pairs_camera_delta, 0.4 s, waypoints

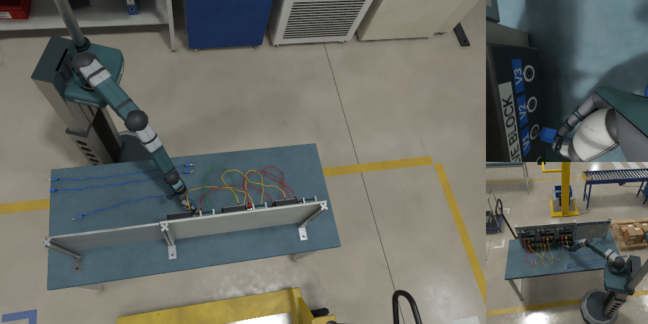R -243 261 1873, 75 66 1, -34 38 86, 0, tips 16 36 124, 17 55 125, 7 44 72. Base. Camera 2802, 11 -37 -92

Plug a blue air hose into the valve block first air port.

position x=+1 y=+12 z=-8 rotation rx=+2.5 ry=-1.3 rz=+2.1 grip=+1 thumb thumb_x=+1 thumb_y=+10 thumb_z=-3 index index_x=+1 index_y=-11 index_z=-4 middle middle_x=+0 middle_y=+0 middle_z=-5 | base forward=+0 left=+0 turn_left=+0.1
